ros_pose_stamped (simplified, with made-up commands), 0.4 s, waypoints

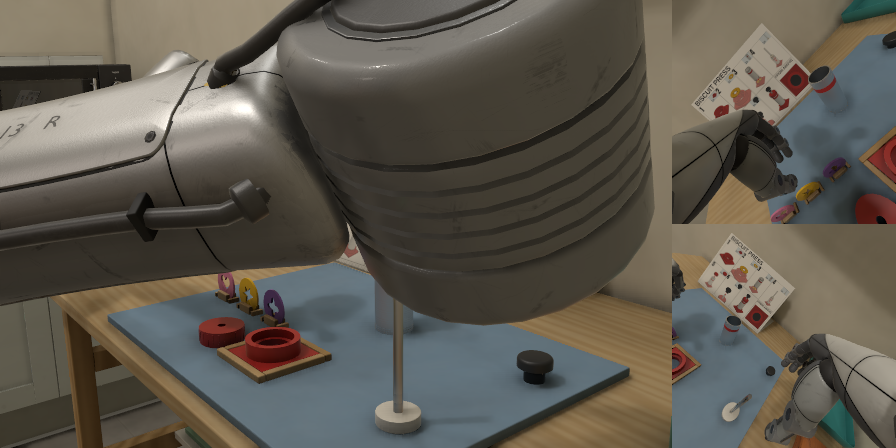R 561 -233 275, 0 0 -100, 98 18 0, 84, tips 10 1 133, 25 101 135, 7 101 135, -11 102 132. L 608 145 134, 1 12 -99, -100 7 0, 26, tips 15 -29 134, 25 -70 135, 6 -71 135, -11 -71 131. Camera 159 -695 365, 55 80 -23, 82 -57 -2
right_pose: {position: {x: 0.5613, y: -0.2333, z: 0.2748}, orientation: {x: -0.642, y: -0.767, z: 0.002, w: 0.002}}
right_gripper: {position: 0.0845}
right_thumb: {thumb_x: 0.0105, thumb_y: 0.0008, thumb_z: 0.1334}
right_index: {index_x: 0.0249, index_y: 0.1015, index_z: 0.1354}
right_middle: {middle_x: 0.0066, middle_y: 0.1014, middle_z: 0.1353}
right_ring: {ring_x: -0.0113, ring_y: 0.1021, ring_z: 0.1315}
left_pose: {position: {x: 0.6082, y: 0.1449, z: 0.1343}, orientation: {x: -0.682, y: 0.729, z: 0.039, w: 0.044}}
left_gripper: {position: 0.0255}
left_thumb: {thumb_x: 0.0150, thumb_y: -0.0289, thumb_z: 0.1340}
left_index: {index_x: 0.0250, index_y: -0.0699, index_z: 0.1351}
left_middle: {middle_x: 0.0061, middle_y: -0.0714, middle_z: 0.1353}
left_ring: {ring_x: -0.0114, ring_y: -0.0712, ring_z: 0.1312}

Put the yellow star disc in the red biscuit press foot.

right_pose: {position: {x: 0.5612, y: -0.2329, z: 0.2747}, orientation: {x: -0.642, y: -0.767, z: 0.003, w: 0.001}}
right_gripper: {position: 0.0844}
right_thumb: {thumb_x: 0.0100, thumb_y: 0.0006, thumb_z: 0.1333}
right_index: {index_x: 0.0249, index_y: 0.1017, index_z: 0.1353}
right_middle: {middle_x: 0.0066, middle_y: 0.1016, middle_z: 0.1353}
right_ring: {ring_x: -0.0113, ring_y: 0.1023, ring_z: 0.1315}
left_pose: {position: {x: 0.5955, y: 0.1747, z: 0.0923}, orientation: {x: -0.727, y: 0.686, z: 0.000, w: 0.002}}
left_gripper: {position: 0.0210}
left_thumb: {thumb_x: 0.0153, thumb_y: -0.0295, thumb_z: 0.1340}
left_index: {index_x: 0.0250, index_y: -0.0703, index_z: 0.1351}
left_middle: {middle_x: 0.0071, middle_y: -0.0702, middle_z: 0.1352}
